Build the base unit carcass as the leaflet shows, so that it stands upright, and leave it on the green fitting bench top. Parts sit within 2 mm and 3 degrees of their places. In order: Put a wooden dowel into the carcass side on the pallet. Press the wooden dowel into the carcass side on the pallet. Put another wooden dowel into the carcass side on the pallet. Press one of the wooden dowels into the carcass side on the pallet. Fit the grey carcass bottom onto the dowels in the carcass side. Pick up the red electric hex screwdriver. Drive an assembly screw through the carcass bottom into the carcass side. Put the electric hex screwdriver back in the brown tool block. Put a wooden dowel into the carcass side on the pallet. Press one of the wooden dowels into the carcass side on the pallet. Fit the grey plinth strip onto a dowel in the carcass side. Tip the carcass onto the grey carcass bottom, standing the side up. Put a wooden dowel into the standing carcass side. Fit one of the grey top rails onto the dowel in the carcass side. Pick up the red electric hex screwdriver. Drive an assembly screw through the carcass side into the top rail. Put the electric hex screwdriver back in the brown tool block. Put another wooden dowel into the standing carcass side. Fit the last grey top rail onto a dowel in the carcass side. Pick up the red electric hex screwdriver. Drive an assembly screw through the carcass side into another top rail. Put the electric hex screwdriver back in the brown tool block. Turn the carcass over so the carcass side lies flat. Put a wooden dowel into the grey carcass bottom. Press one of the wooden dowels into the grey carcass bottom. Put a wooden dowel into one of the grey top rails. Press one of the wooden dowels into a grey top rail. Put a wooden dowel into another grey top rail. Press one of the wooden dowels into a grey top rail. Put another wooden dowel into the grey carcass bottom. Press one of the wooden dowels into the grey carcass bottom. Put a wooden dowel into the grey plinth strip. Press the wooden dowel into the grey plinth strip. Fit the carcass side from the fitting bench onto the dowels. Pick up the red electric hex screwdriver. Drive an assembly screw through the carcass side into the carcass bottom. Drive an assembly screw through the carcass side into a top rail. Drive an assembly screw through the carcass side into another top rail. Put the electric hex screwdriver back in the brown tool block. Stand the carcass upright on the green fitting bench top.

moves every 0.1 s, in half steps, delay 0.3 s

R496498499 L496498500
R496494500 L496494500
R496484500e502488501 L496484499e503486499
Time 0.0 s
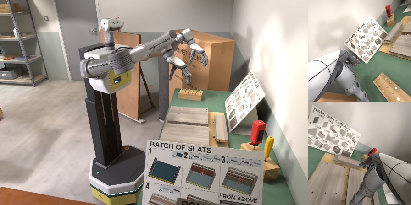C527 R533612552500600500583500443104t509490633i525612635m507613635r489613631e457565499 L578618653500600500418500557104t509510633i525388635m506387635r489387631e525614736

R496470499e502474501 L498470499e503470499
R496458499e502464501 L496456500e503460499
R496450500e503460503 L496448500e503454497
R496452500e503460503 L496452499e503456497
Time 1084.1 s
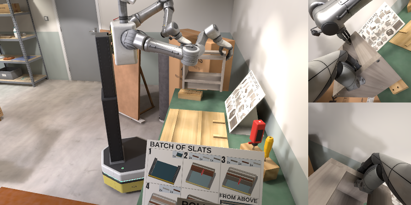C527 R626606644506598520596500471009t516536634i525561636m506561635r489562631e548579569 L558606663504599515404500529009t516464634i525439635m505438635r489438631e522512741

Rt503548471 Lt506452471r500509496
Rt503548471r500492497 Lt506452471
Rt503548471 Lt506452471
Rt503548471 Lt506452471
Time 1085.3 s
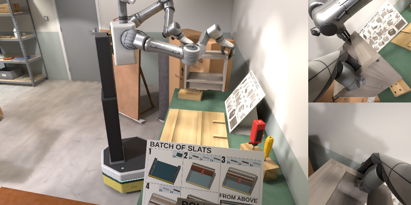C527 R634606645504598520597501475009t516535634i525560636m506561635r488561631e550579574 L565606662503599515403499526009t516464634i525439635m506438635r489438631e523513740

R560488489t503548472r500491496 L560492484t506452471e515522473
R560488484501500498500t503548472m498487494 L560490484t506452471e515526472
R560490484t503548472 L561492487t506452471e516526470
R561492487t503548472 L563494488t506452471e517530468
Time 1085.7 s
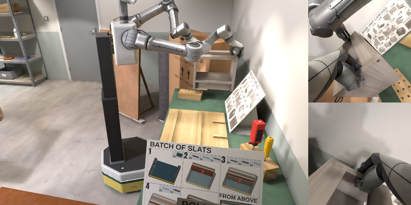C527 R650607646504598520597501478009t516536634i525560636m508561635r489562632e554576584 L581607660503599515403499523009t516464634i525438635m506438635r489438631e526517735

R554500489t503548472m498486493 L555502491t506452471e517534468
R534516490t503548472 L537516493t506452471e516536470
R514526492t503548472 L515528495t506452471e516540481
R499532497t503548472m499486492 L500534496t506452471e516542487
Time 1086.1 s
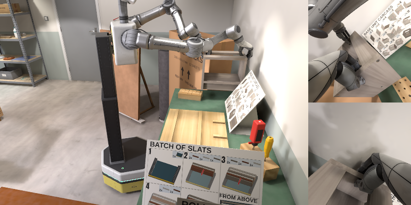C527 R665609643503598521598501478009t516535634i525560636m507561635r488562631e557572596 L595609657503599515403499523009t516464634i525438635m506438635r489438631e529522729

R490532498t503548471 L494534500t505452471e514540491
R489530500t503548471 L492532503t505452471e512534492
R491518501t503548472 L492520503t505452471e509524488
R491504501t503548472 L493504502t505452471
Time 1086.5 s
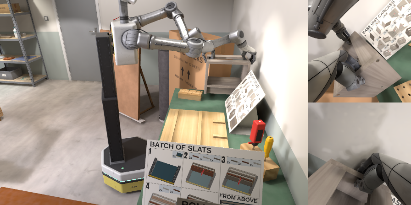C527 R668618641504598521598501478009t516535634i525560636m506561635r488561631e557576599 L598618656503599515403500523009t516464634i525438635m506438635r489438631e531529727

Rt503549472 L493492502t505452471
Rt503549472 Lt505452471
Rt503549472 Lt505452471i495528485
Rt503549472 Lt505452471
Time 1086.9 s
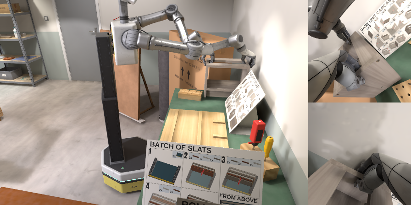C527 R668622642504598521598500478009t516535634i525560635m506561635r488561631e557578599 L598622656503599515403500523009t516464634i525438635m506438635r489438631e532532727

Rt503549472 Lt505452471
Rt503549472 L493488506t505452471
Rt503549472 L491486507t505452471
Rt503549471m500486493r500492497 Lt505452471
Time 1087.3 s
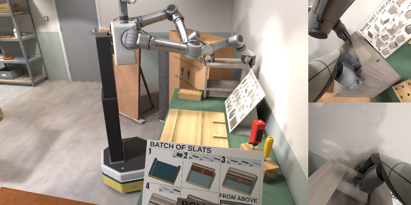C527 R668622641504598521598500478009t516535634i525560635m506561635r488561631e557578599 L598622656504599515403500523009t516464634i525438635m506438635r489438631e532532727

Rt503549471 Lt505452471
R492486499t502549471m499487493 Lt505452471
Rt502549472m498488494 Lt505452471
Rt502549472 Lt505452471
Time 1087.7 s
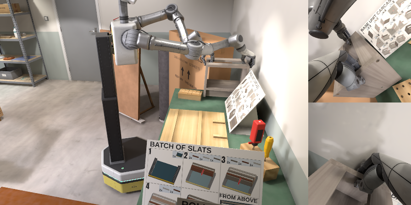C527 R667622642504598521598501478009t516535634i525560635m508561635r488561631e557578599 L598622657504599515403500523009t516463633i525438635m506438636r489438631e532531727

Rt502549471m500487493 Lt505453471
Rt502549471 Lt505453471
R492496499t502549471 L493500502t504453471
R494508500t502549471m498488494 L493512502t504453471
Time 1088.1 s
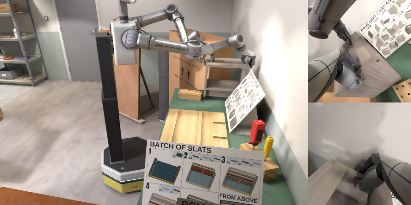C527 R668622642504598521597501478009t516535634i525560635m507561635r488561631e557578599 L598622656504599515403500523009t516463633i525438635m506438636r489438631e532531727

R494514500t502549471 L495514502t504453472
R494508500t502549471 L495510502t504453472
R494502500t502549471i495469482 L493506502t504453472
R491500501t502549471m499487493 L491504501t504453472
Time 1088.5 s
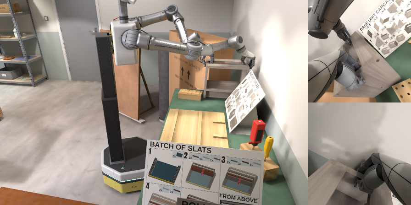C527 R668625641504598521597501478009t516535634i525560635m507561635r488561631e557580600 L598625656504599515403500523009t516463633i525438635m506438636r489438631e533534727

R489500500t502549471 L490502503t504453472m499517491
R489500500t502549471 L490502503t504453472
R492502499t502549472 L493502502500498500500t504453472
Rt502549472m499488494 Lt504453471m501516491
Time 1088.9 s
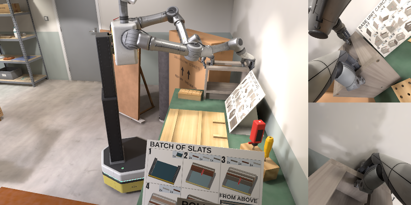C527 R668628642504598521598500478009t516535634i524560635m507561635r488561631e557581601 L598628656504599515403500523009t516463633i525438635m506438636r489438631e533537727

Rt502549472 Lt504453471
Rt502549472 Lt504453472
Rt502549471 Lt504453472m498517491
R494494500t502549471 L494492500t504453472
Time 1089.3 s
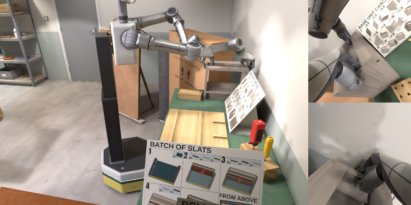C527 R668628642505598521598500478009t516535634i524560635m507561635r488561631e557581602 L598628657504599515403501523009t516463633i525438635m508438635r489438631e534537727

R493486497t502549471 L492484499t504453472
R492482493t502549471 L491480495t504453472
R490482487t502549471 L489482489t504453472
R487484489t502549472 L487488490t504453472e501502486
R489490496t502549471r501492496 L487494495t504453472e503508486
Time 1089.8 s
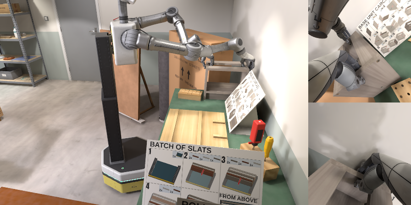C527 R668628641504598521598501478009t516535634i524560635m507561635r488561631e557581601 L598628656503599515403500522009t516464633i525438635m509438635r489438631e533536726

R491494501t502549471 L491500501t504453472e504512491
R493500502t502549471i495470483 L492502503t504453472m496518491e504512491
Rt502549471 L495500502t504453472i495527486e503512493
R496500500t502549471r500493497 L495500502t504453472e503510493
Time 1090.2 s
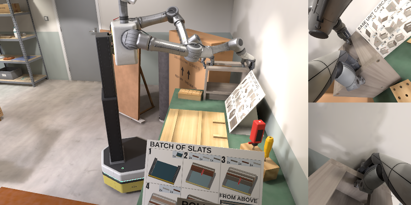C527 R667628639504598521597501478009t516535634i524560635m507561635r488561631e556582599 L597628654504599515403500522009t516463633i525438635m509438635r489438631e534537725

Rt502549471 Lt504453472m499517491e502508494
Rt502549471 Lt504453472
R495508502t502547475i495473485m499489495r500494497 L495506502t503455475i495524488m500515492r500508497
R493506502t499523492i498487495m499495498r500497499 L494504504t500478492i497511496m500507497r500504499
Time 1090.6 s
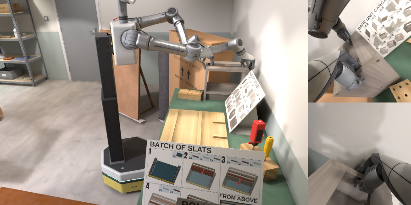C527 R667628639504598521597500478009t516535634i525560635m507561635r489561631e556582599 L597628654504599515403500522009t516464633i526438635m506438635r489438631e534537725

R494504500501500498500t500499500i500500501m499500500r501500500 L492502505t500501500i501500500m499500500r500499500
R494504500i500501500m500501500r500501500 L492502505i501500500m499500500
Lt500501500i501500500m499500500
Rt500501500i500501499m501501500r500501500 Li500500499m500500499r500500499
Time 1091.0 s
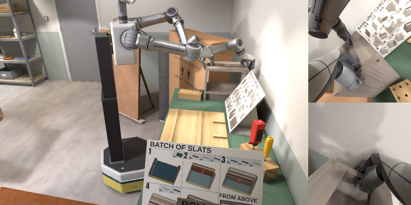C527 R667628639505598521597500478010t516534634i525560636m507561635r489561631e556582599 L597628654504599515403501523010t516464634i525437636m507437635r488437632e534537725

Rt500500499i500502500m500502500r500502500 Lt500501499i500499499m500499499r500499500
Rt500497500i500507500m500506500r500506500 Lt499505499i500495499m500495499r500494500
Rt499494500i500510500m499509500r500509500 Lt499507500i499491499m500491499r500491500
Rt499492500i500512500m499511500r500511500 Lt498509501i499487500m500487500r500488500
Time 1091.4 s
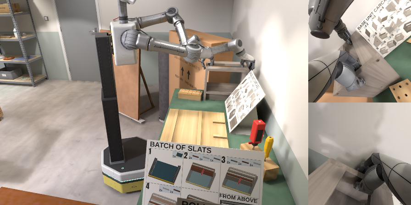C527 R667629639505598521597499478015t515532634i525562635m508563635r489562631e556583598 L597628654504599515403501522015t516466634i526435636m506435636r488435631e534537725

Rt499496500r500508500 Lt499507501i499491500m500491500
Rr500505500
hold
Rt500501500
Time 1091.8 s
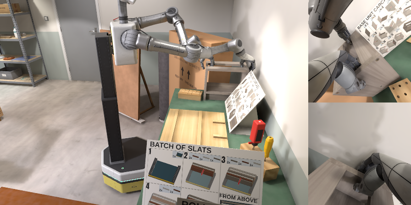C527 R667629639505598521597499478032t514525634i525573636m507573635r489573631e556583598 L597629655504599515402500522033t515473634i525424635m506424635r488424631e534537725

R492496505 L497500501
hold
hold
hold
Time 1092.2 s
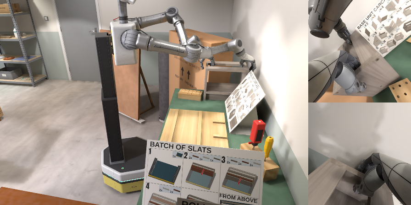C527 R667629639505598521597499478034t514526634i525576636m507575635r489576631e556583598 L597629654503599515402500522039t514476634i525422635m506422635r488422631e534538725

R495472502 L497482501
R496444500e507466505 L497468501
R491432496 L497458503
R483434489500502500500 L495456502e493472497
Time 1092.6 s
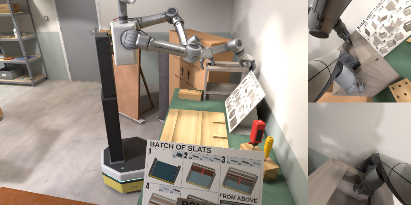C527 R667627639505598521597499478034t514526634i525576636m507575635r489576631e556582597 L597628654503599515402500522039t514477634i525422635m506422635r488422631e533537725

R466440465500508500500 L493456502
R451446443500512500500 L489456502
R444452429502516501500 L481456504
R438454427502516501500 L472456506
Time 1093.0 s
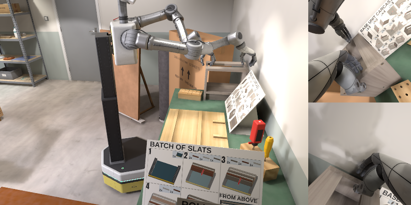C527 R663613636507598521597499475034t515526634i525576636m507575635r489576631e556576589 L596619655504599515402500522039t514477634i525422635m506422635r488421631e532530725

R436454426499516502500 L461454511
R438454427499516504500e469480430 L454452514e483458515
R438454429499516502500e468476434 L452454514
R438454427501516503500 L453456512
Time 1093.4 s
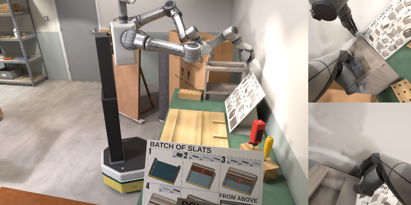C527 R651603619510597520593498463034t515526634i525576636m507575635r489576631e549575569 L591609655504599515402501522039t514477634i525422635m506422635r488421631e529523729

R440456427501516503500 L460460510
R446460434499516502500 L467468507
R457468449499512504500 L476476506
R472478468499508504500 L483484506
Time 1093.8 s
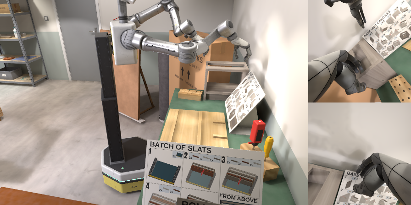C527 R638593603513597519587498451034t515526634i525576636m507575635r489576631e540570553 L582600658504599515403501522039t514477634i525422635m506422635r488421631e524513733

R486488486 L492492505
hold
R497498501
hold
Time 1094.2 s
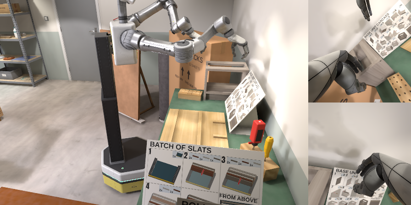C527 R632589594513598518584499446034t515526634i525576636m507575635r489576631e535567547 L578596658504599515402500522039t514477634i525422635m506422635r488421631e523510735

hold
hold
L495498502
hold
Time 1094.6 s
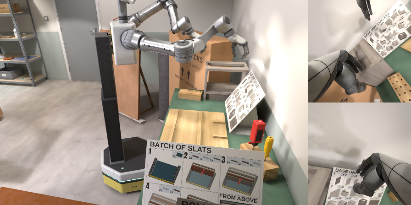C527 R632589594512598518584499446034t515526634i525576636m507575635r489576631e535567547 L578597658503599515402500522039t514477634i525422635m506422635r488421631e523510735

hold
hold
hold
hold
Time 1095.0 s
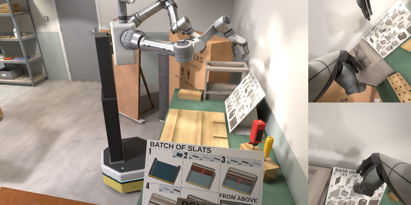C527 R632589594512598518584499446034t515526634i525576636m507575635r489576631e535567547 L578597658504599515402500522039t514477634i525422635m506422635r488421631e523510735

hold
hold
hold
hold
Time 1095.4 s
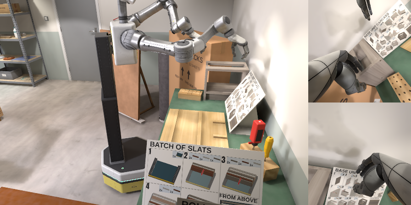C527 R632589594512598518584499446034t515526634i525576636m507575635r489576631e535567547 L578597658503599515402500522039t514477634i525422635m506422635r488421631e523510735

hold
hold
hold
hold
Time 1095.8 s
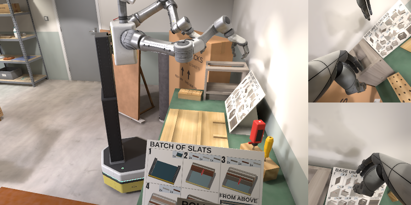C527 R632589594512598518584499446034t515526634i525576636m507575635r489576631e535567547 L578597658503599515402500522039t514477634i525422635m506422635r488421631e523510735

done
